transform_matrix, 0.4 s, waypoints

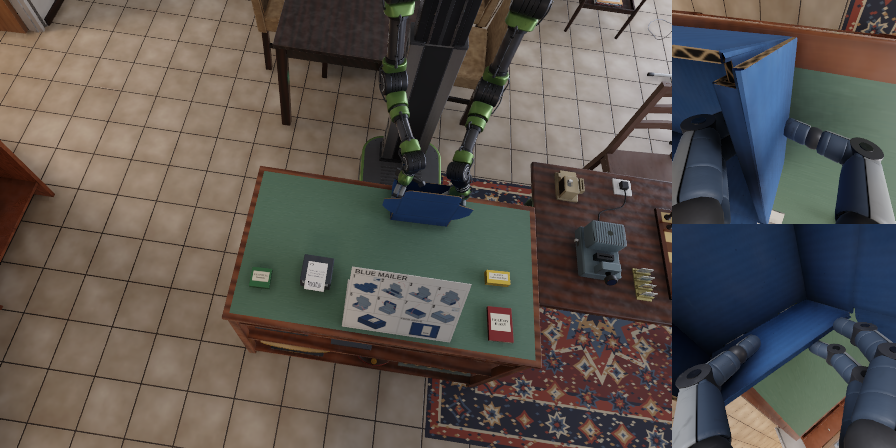R 525 -118 61, 44 -22 -87, 85 -22 48, 62, tips 0 -34 143, 12 58 144, -12 34 144. L 518 117 8, 15 -24 -96, 6 97 -23, 2, tips 0 7 123, 12 -12 129, -12 -12 129. Base. Camera 1498 -375 1797, -43 1 -90, -9 99 5
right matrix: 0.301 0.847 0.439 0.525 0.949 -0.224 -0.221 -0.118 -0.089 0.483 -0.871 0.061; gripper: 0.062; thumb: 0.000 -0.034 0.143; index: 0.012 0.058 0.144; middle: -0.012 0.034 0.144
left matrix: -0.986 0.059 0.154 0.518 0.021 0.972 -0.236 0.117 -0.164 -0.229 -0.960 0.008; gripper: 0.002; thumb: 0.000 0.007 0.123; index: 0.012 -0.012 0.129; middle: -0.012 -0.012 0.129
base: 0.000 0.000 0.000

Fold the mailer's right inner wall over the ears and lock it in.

right matrix: 0.295 0.908 0.296 0.523 0.947 -0.236 -0.220 -0.122 -0.130 0.345 -0.930 0.046; gripper: 0.045; thumb: 0.000 -0.030 0.142; index: 0.012 0.033 0.145; middle: -0.012 0.033 0.144
left matrix: -0.988 0.053 0.143 0.514 0.019 0.973 -0.229 0.121 -0.151 -0.224 -0.963 -0.001; gripper: 0.000; thumb: 0.000 -0.005 0.116; index: 0.012 0.003 0.122; middle: -0.012 0.003 0.122
